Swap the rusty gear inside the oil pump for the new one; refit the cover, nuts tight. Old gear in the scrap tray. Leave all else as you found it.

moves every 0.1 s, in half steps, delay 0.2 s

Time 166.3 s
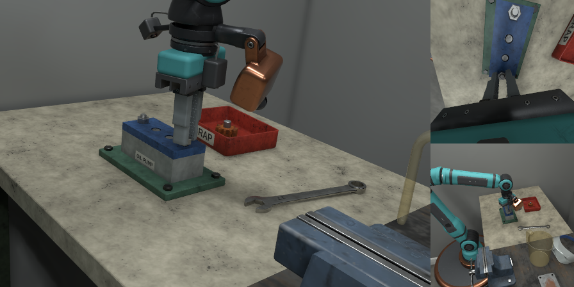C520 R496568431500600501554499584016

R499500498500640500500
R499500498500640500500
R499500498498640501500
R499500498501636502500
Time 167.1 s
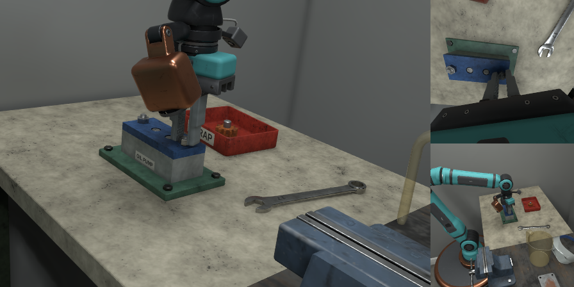C520 R496568431500600500582500443016

hold
hold
hold
R498498499500484500511
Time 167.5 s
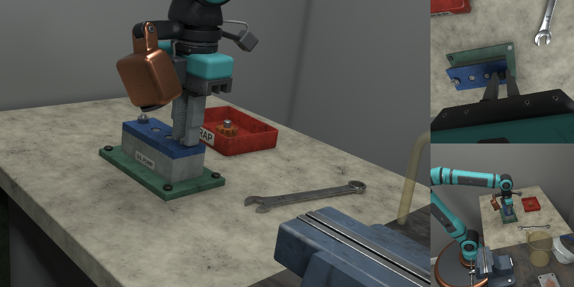C520 R496568431500600500569500428016

R498498499500462500500
R499498498500424500500
R499498498500392500500
R500500500500368500500
R498500501500360500500
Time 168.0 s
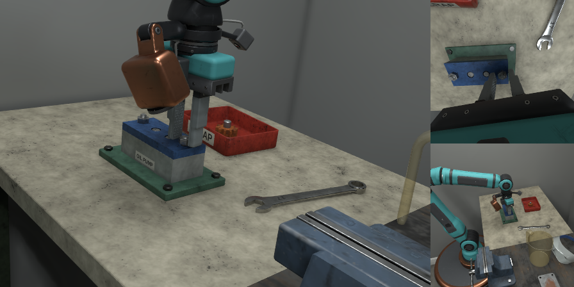C520 R496568431500600500581500441027

R498498501500358500500
R498498499499358498500
R499498498499360498500
R499498498499360498500
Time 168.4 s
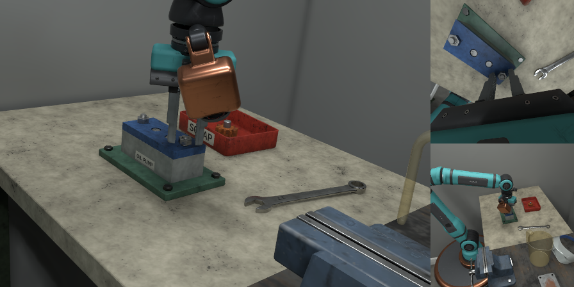C520 R496568431499600500599501515027

R499498498500360500500
R498498499500358500500
R498498499500358500500
R498498499500358500500
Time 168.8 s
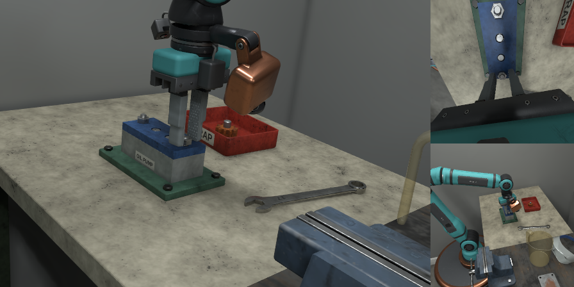C520 R496568431500600500556500583027

R500498500500358500500
R500498500501358502500
R500498500502360501500
R499498498502360501500
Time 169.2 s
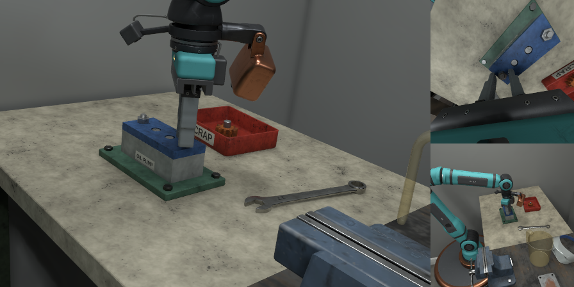C520 R496568431500600499477501597027

R499498498502360499500
R499498498500358500500
R498500499500358500500
R498500499500358500500
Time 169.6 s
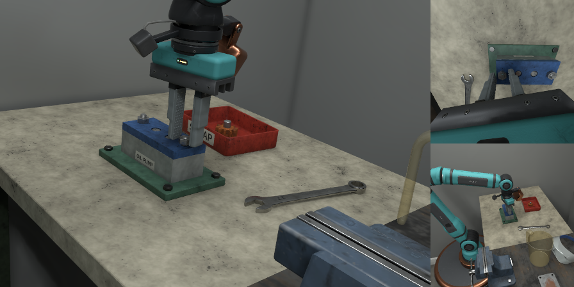C520 R496568431500600500413500550027

R498498499500360500500
R500498500500360500500
R500498500500358500500
R500498500500362500500
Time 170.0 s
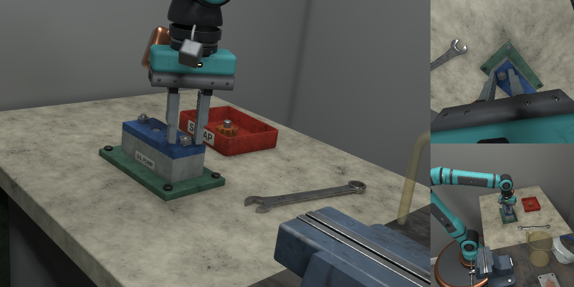C520 R496568431500600500405500470027

R499498498500388500500
R499498498500420500500
R499498498500456500500
hold
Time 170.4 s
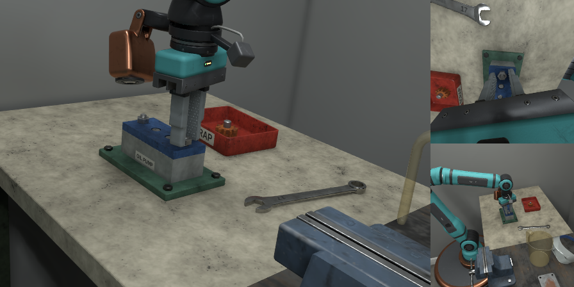C520 R496568431500600500454500411027

hold
hold
hold
R498500501500516500473
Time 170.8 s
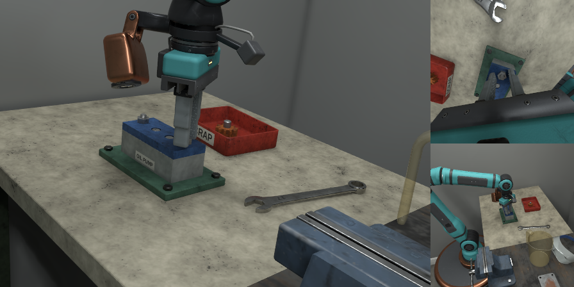C520 R496568431500600500472500404027

R498500501500538500500
R498500499500576500500
R498500499500608500500
R498500499500630500500
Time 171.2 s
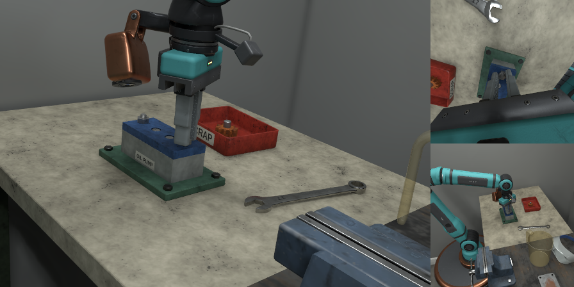C520 R496568431500600500455500411016

R498500501500638500500
R498500501500640500500
R498500501500642500500
R498500501502642499500
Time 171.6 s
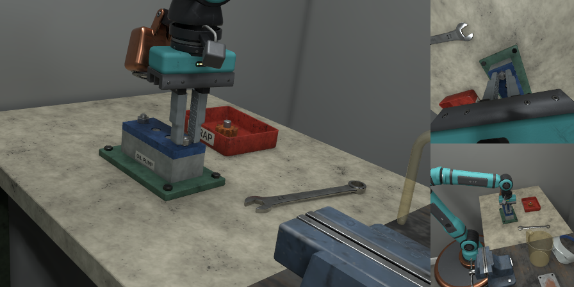C520 R496568431500600500405500467016

R498500501502642499500
R498500501502642499500
R500500500500642500500
R500500500500640500500
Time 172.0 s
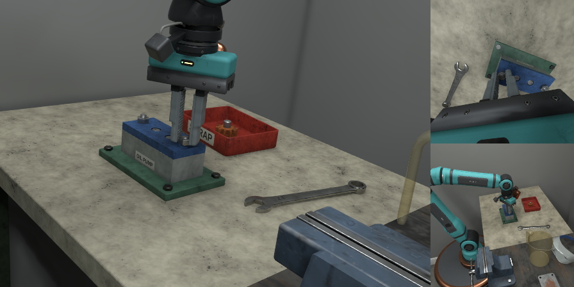C520 R496568431500600500412500547016

R500500500500640500500
R500500500499640498500
R500500500499642498500
R500500500499642498500
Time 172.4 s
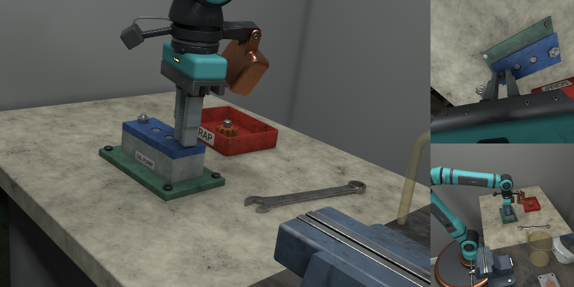C520 R496568431499600500465500594016

R499500498500642500500
R499500498500642500500
R499500498500642500500
R499500498498640501500
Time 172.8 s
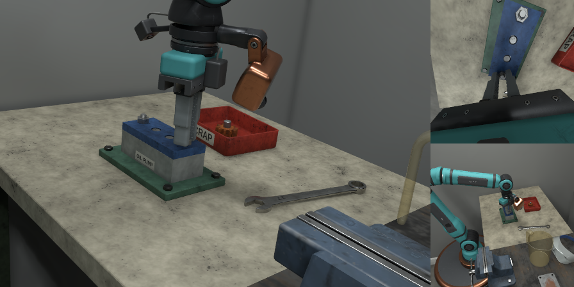C520 R496568431500600500545500589016

R499500498498640501500
R499500498498640501500
R499500498500642500500
R499500498500642500500
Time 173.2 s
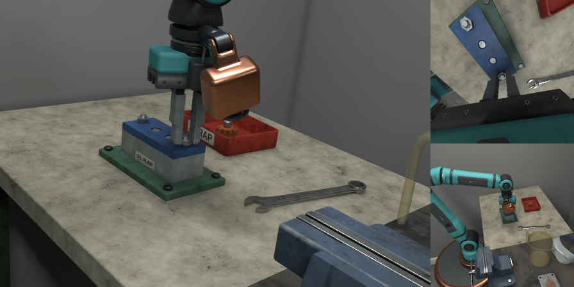C520 R496568431500600500596500528016

R499500498500638500500
R498500499500612500500
R498500499500580500500
R498500499500544500500
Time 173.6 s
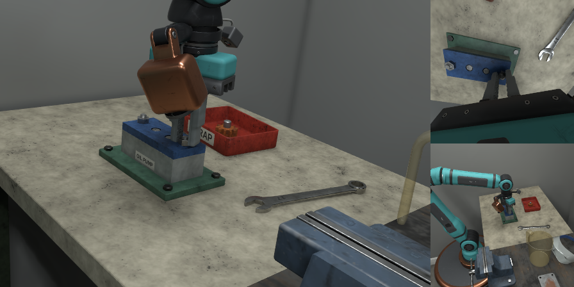C520 R496568431500600500582500443016

hold
hold
hold
hold
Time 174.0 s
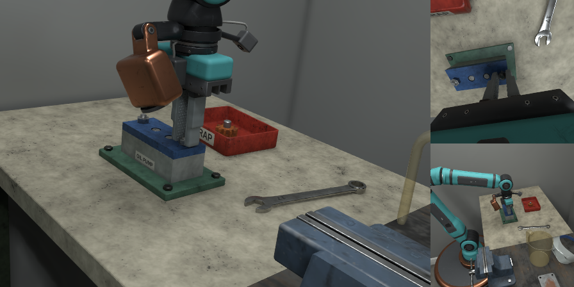C520 R496568431501600500569500428016

R498500499501484502511
R498500499501462502500
R498498499500424500500
R500498500500392500500
R500498500500368500500
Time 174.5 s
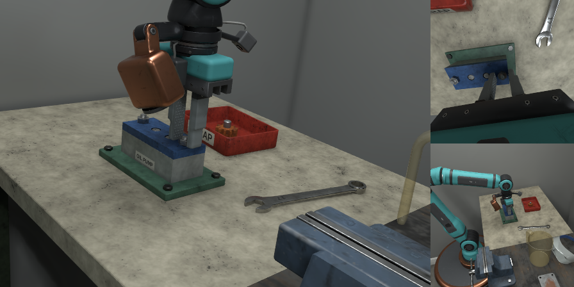C520 R496568431500600500574500433027

R500498500500360500500
R499498498500358500500
R498498499499358498500
R498498499499358498500
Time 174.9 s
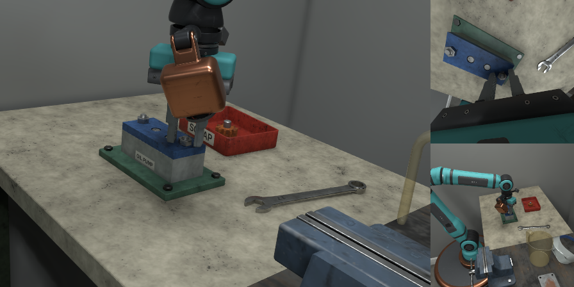C520 R496568431499600500600501495027

R498498499499360498500
R499498498500360500500
R499498498500360500500
R500498500500358500500
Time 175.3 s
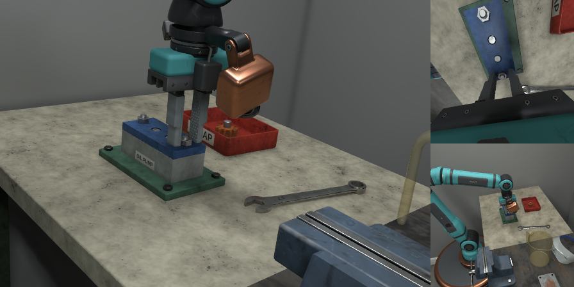C520 R496568431500600500572500570027

R498498499502358499500
R498498499502358499500
R499498498500360500500
R500498500500360500500
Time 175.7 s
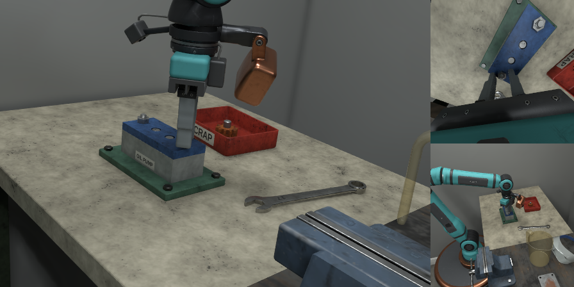C520 R496568431500600500487500599027

R500498500500358500500
R499498498501358502500
R499498498500358500500
R499498498500360500500
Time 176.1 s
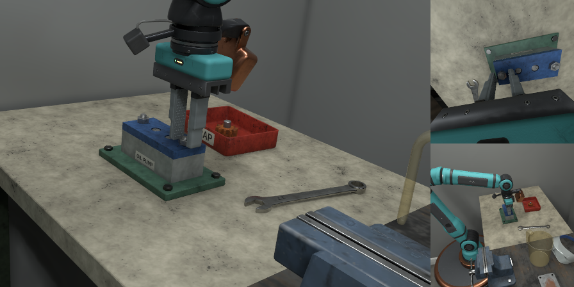C520 R496568431500600500425500566027

R498500501500360500500
R498500499500358500500
R498500501500358500500
R499498498500358500500
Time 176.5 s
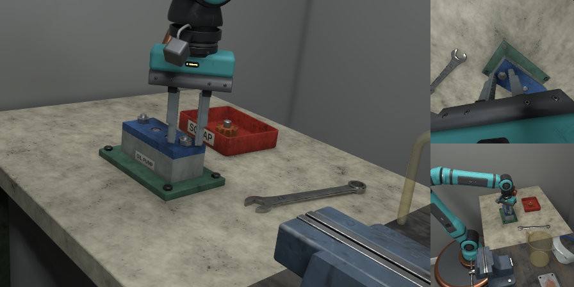C520 R496568431500600500402500480027

R500498500500364500500
R499498498500388500500
R500498500498420501500
R499498498498456501500
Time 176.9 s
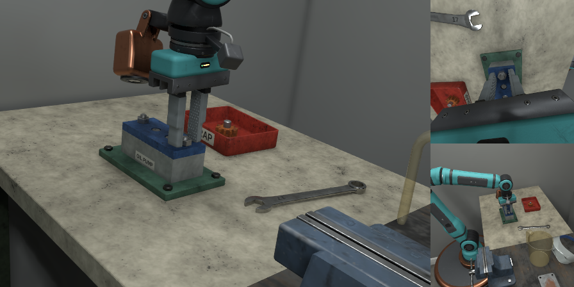C520 R496568431500600500439500420027

hold
R498498499500494500500
hold
hold
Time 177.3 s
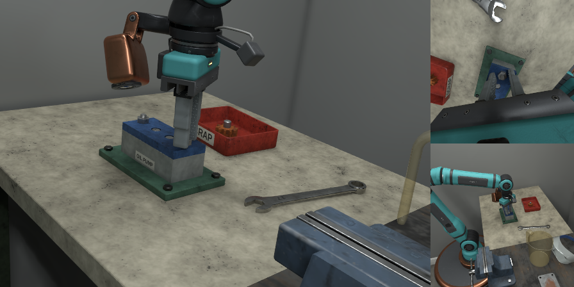C520 R496568431500600500472500404027

hold
R500498500500516500473
R500498500500538500500
R500498500500576500500
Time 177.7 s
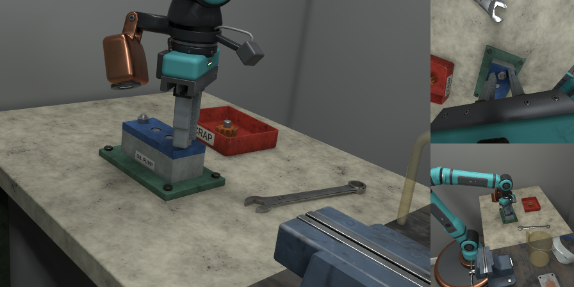C520 R496568431500600500471500404017

R499498498500608500500
R499498498500630500500
R499498498500640500500
R499498498500642500500
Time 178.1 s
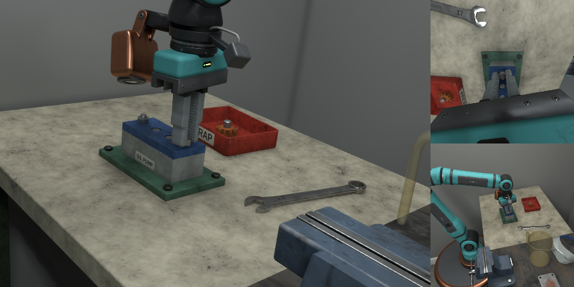C520 R496568431500600500426500432016

R499498498500642500500
R499498498500640500500
R499498498499640498500
R499498498499642498500
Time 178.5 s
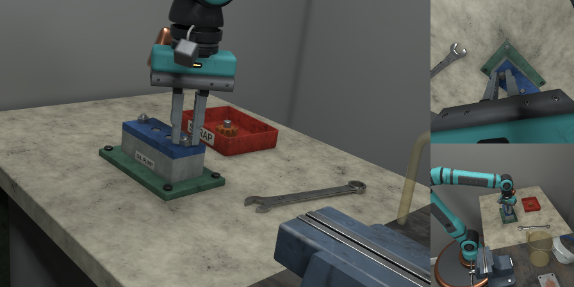C520 R496568431499600500400499508016

R499498498499642498500
R499498498499642498500
R498498499499640498500
R498498499499640498500
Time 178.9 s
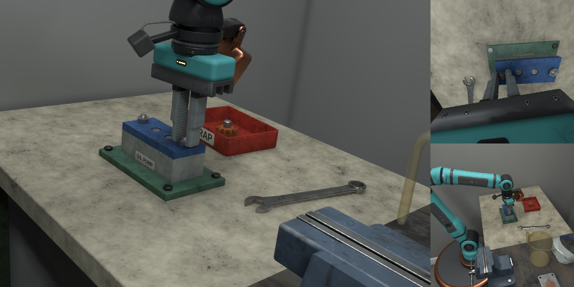C520 R496568431499600500431500572016

R498498499500642500500
R498498499500642500500
R498498499500642500500
R498498499500640500500
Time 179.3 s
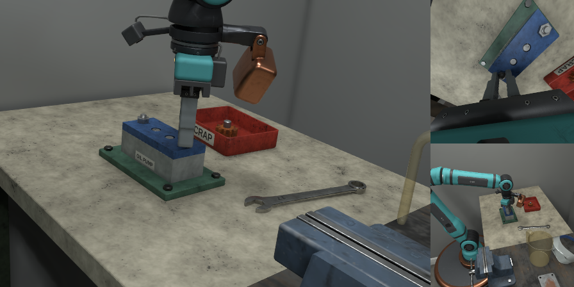C520 R496568431500600500505500600016

R498498499500640500500
R498498499500642500500
R498498501500642500500
R498498501500642500500
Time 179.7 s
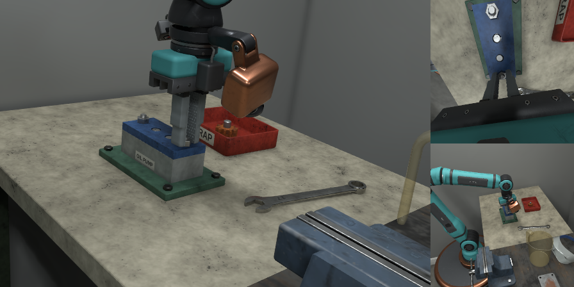C520 R496568431500600500577500564016

R498498501500640500500
R500498500500640500500
R500498500500636500500
R500498500500612500500
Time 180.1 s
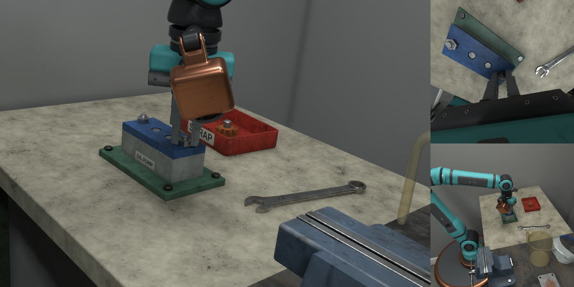C520 R496568431500600500597500477016

R500498500500582500500
R500498500500546500500
hold
hold
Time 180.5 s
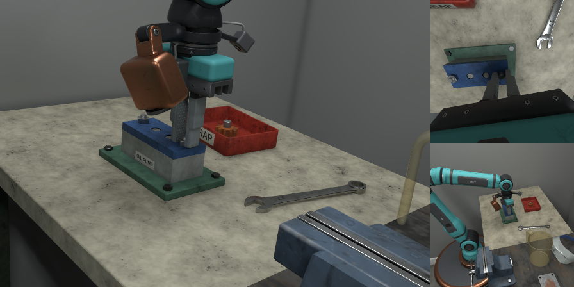C520 R496568431500600500573500432016

hold
hold
R500498500500482500511
R500498500500462500500
R500498500500424500500
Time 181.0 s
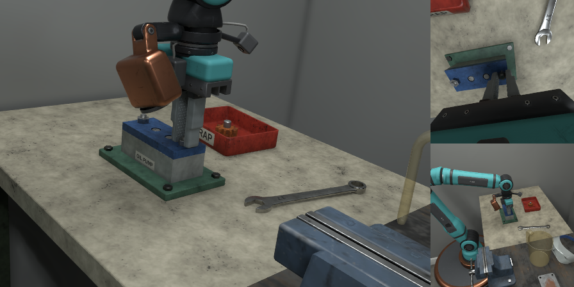C520 R496568431500600500569500428016

R498498499500392500500
R498498499500368500500
R498498499500360500500
R499498498500358500500
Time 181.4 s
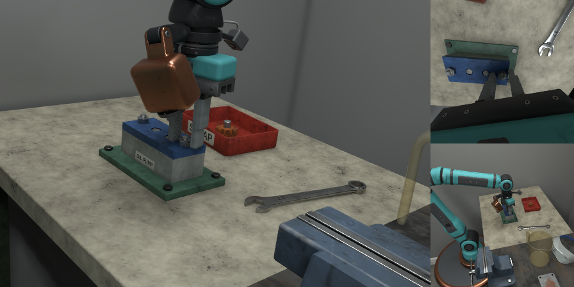C520 R496568431500600500590500456027

R499498498500358500500
R499498498500358500500
R498500501500358500500
R498500501502358499500
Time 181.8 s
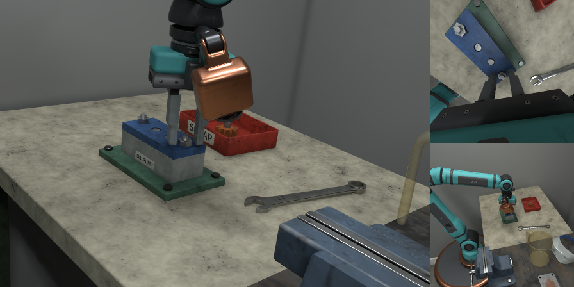C520 R496568431500600500594500535027

R498498499502360499500
R499498498502360499500
R499498498500360500500
R500498500500358500500
